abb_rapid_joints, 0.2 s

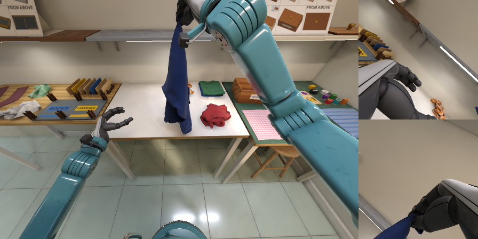R joints 81 15 -43 105 12 -64 43, 628 -14 1290, 79 30 -53, 50 19 85, 0, tips 13 42 125, 22 50 125, 2 51 126. L joints 0 27 -5 125 1 -24 112, 527 221 993, 68 -73 -4, -73 -68 -2, 62, tips 15 -8 124, 21 -85 125, 4 -85 126. Torso joints 283. Base. Head -1 46. Camera 158 -1 1339, 70 -1 -72, -2 -100 0
T_ROB_R: MoveAbsJ [81.4,15.4,-43.1,104.9,11.6,-64.1,42.6], vmax, fine, tool0;
T_ROB_R: g_MoveTo 0.0;
T_ROB_R: Set_thumb [12.8,42.0,124.7];
T_ROB_R: Set_index [21.5,49.7,125.4];
T_ROB_R: Set_middle [2.3,51.4,125.8];
T_ROB_L: MoveAbsJ [-0.2,26.6,-5.3,125.2,1.0,-24.4,112.1], vmax, fine, tool0;
T_ROB_L: g_MoveTo 62.4;
T_ROB_L: Set_thumb [15.1,-7.9,124.3];
T_ROB_L: Set_index [20.9,-85.3,125.2];
T_ROB_L: Set_middle [4.0,-85.3,125.6];
Set_torso [283.2];
Set_base [0.0,0.0,0.0];
Set_head [-1.0,45.9];

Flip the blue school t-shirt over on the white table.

T_ROB_R: MoveAbsJ [81.2,18.6,-41.8,103.4,20.7,-56.4,38.3], vmax, fine, tool0;
T_ROB_R: g_MoveTo 0.4;
T_ROB_R: Set_thumb [18.8,74.9,108.3];
T_ROB_R: Set_index [18.6,28.4,114.4];
T_ROB_R: Set_middle [5.3,40.0,119.0];
T_ROB_L: MoveAbsJ [3.6,35.2,-8.0,124.0,7.5,-24.2,112.4], vmax, fine, tool0;
T_ROB_L: g_MoveTo 62.7;
T_ROB_L: Set_thumb [15.6,-7.8,124.0];
T_ROB_L: Set_index [20.8,-85.2,125.2];
T_ROB_L: Set_middle [4.0,-85.2,125.7];
